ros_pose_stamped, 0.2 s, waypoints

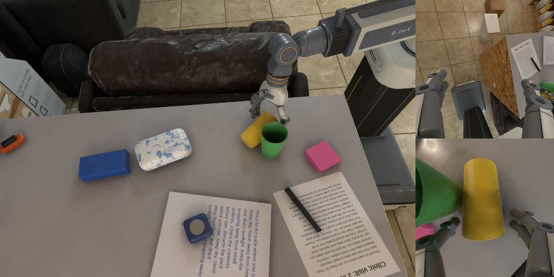R 201 -642 41, 28 -11 -95, -79 -59 -16, 89, tips 0 -54 146, 12 53 147, -12 53 147. L 547 -54 318, 22 -34 -92, -25 -93 28, 126, tips 0 75 145, 12 -74 147, -12 -74 147. Camera 670 -778 777, -50 -7 -87, 2 100 -9
right_pose: {position: {x: 0.2007, y: -0.6425, z: 0.0408}, orientation: {x: -0.879, y: 0.452, z: -0.152, w: 0.014}}
right_gripper: {position: 0.0893}
right_thumb: {thumb_x: 0.0000, thumb_y: -0.0536, thumb_z: 0.1455}
right_index: {index_x: 0.0115, index_y: 0.0526, index_z: 0.1467}
right_middle: {middle_x: -0.0115, middle_y: 0.0529, middle_z: 0.1469}
left_pose: {position: {x: 0.5467, y: -0.0536, z: 0.3181}, orientation: {x: 0.973, y: -0.107, z: 0.129, w: 0.158}}
left_gripper: {position: 0.1261}
left_thumb: {thumb_x: 0.0000, thumb_y: 0.0752, thumb_z: 0.1454}
left_index: {index_x: 0.0115, index_y: -0.0741, index_z: 0.1465}
left_middle: {middle_x: -0.0115, middle_y: -0.0741, middle_z: 0.1465}

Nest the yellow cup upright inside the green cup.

right_pose: {position: {x: 0.2011, y: -0.6425, z: 0.0391}, orientation: {x: -0.878, y: 0.451, z: -0.159, w: 0.013}}
right_gripper: {position: 0.0894}
right_thumb: {thumb_x: 0.0000, thumb_y: -0.0539, thumb_z: 0.1455}
right_index: {index_x: 0.0115, index_y: 0.0530, index_z: 0.1467}
right_middle: {middle_x: -0.0115, middle_y: 0.0532, middle_z: 0.1469}
left_pose: {position: {x: 0.5465, y: -0.0535, z: 0.3180}, orientation: {x: 0.973, y: -0.107, z: 0.130, w: 0.158}}
